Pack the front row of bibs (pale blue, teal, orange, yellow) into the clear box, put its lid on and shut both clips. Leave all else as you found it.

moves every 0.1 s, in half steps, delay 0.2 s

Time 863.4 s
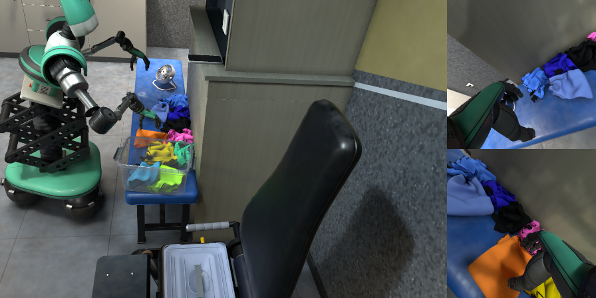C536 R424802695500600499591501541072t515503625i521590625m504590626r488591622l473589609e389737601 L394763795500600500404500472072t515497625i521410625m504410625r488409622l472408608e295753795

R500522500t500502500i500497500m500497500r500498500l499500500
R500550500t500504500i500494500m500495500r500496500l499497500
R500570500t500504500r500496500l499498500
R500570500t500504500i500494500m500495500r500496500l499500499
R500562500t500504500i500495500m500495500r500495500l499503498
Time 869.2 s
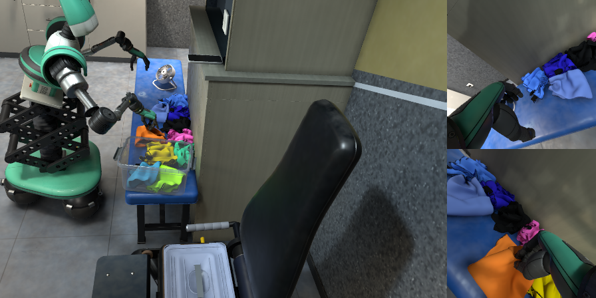C536 R425796694500600500591500541000t516537624i522550625m504546625r488547622l472588610e390733599 L394763795500600500404500472072t515497625i521410625m504410625r488409622l472408608e295753795

R507384476500510500500e507454480
R509386470500510502500
R511386467500510500500
R510388465500510500500
R510388463500510500500
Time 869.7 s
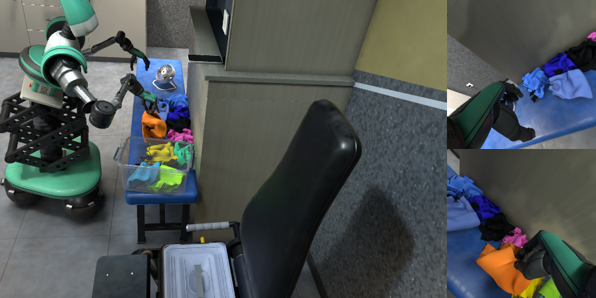C536 R427766688500600501594500534000t516537624i522550625m504546625r488547622l472588610e391721593 L394763795500600500404500472072t515497625i521410625m504410625r488409622l472408608e295753795

R510388463498510502500
R510390461498510500500e502456490
R512392459500512500500e499456488
R516396449500512500500e491458482
R519402441500512502500
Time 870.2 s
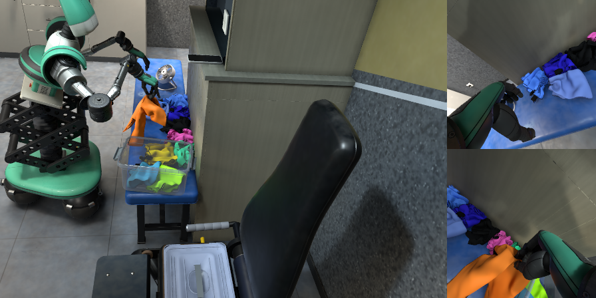C536 R429737678501600500597499526000t516537624i522550625m504546625r488547622l472588610e390710589 L394763795500600500404500472072t515497625i521410625m504410625r488409622l472408608e295753795

R523410429500512500500
R524420419498512500500
R526432409498512500500
R530446401500512500500
R531460394500512500500
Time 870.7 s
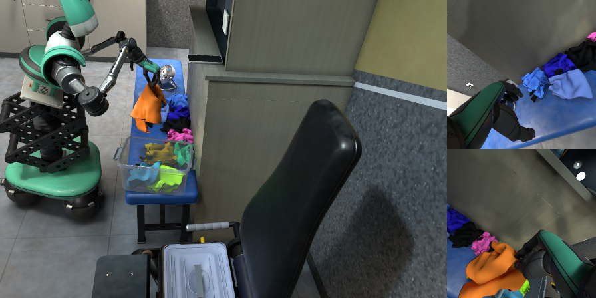C536 R435714660500600500599500515000t516537624i522550626m504546625r488547622l472588610e384702582 L394763795500600500404500472072t515497625i521410625m504410625r488409622l472408608e295754795

R531472390498512500500
R533482390498512500500
R533490388500512500500
R533492388500510500500
R531492392500510500500
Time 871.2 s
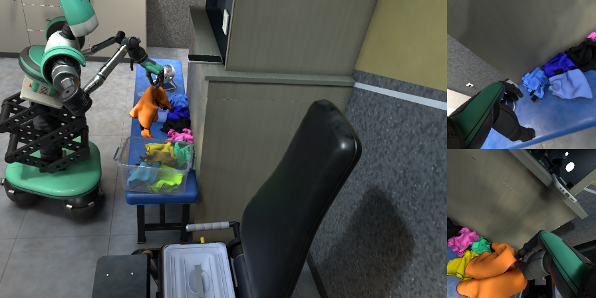C536 R443706633500600500600500504000t516537624i522550626m504546625r488547622l472588610e367696573 L394763795500600500404500472072t515497625i521410625m504410625r488409622l472408608e295754795

R528494411498508500500
R521496433498506498500
R510498463500504498500
hold
hold
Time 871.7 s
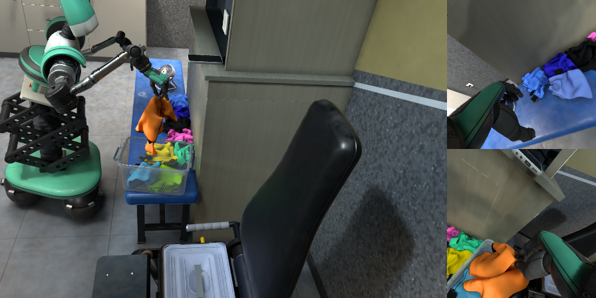C536 R450704610500600500600500497000t516537624i522550626m504546625r488547622l472588610e360693571 L394763795500600500404500472072t515497625i521410625m504410625r488409622l472408608e295754795

R500500502
R500500500
hold
hold
R498500500
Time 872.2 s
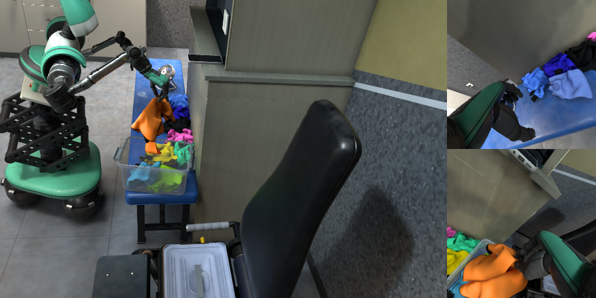C536 R450704609500600501600500497000t516537624i522550626m504546625r488547622l472588610e359693570 L394763795500600500404500472072t515497625i521410625m504410625r488409622l472408608e295754795

hold
hold
hold
hold
hold
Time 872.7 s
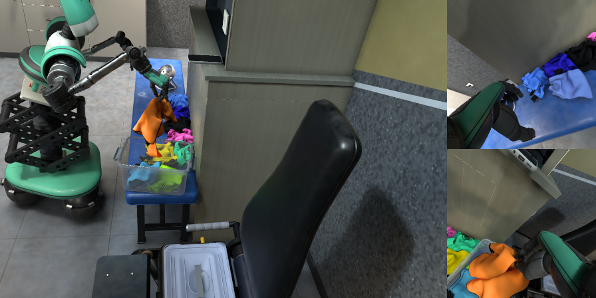C536 R450704609500600501600500497000t516537624i522550626m504546625r488547622l472588610e359693570 L394763795500600500404500472072t515497625i521410625m504410625r488409622l472408608e295754795

hold
hold
hold
hold
hold
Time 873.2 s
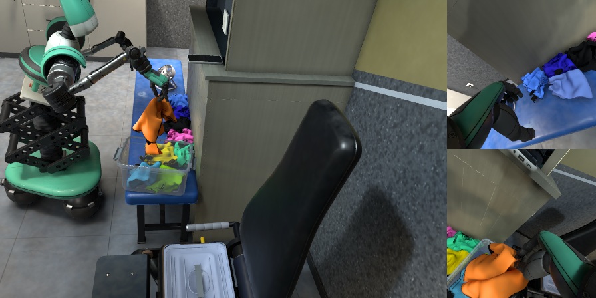C536 R450704609500600501600500497000t516537624i522550626m504546625r488547622l472588610e359693570 L394763795500600500404500472072t515497625i521410625m504410625r488409622l472408608e295754795

hold
hold
hold
hold
hold
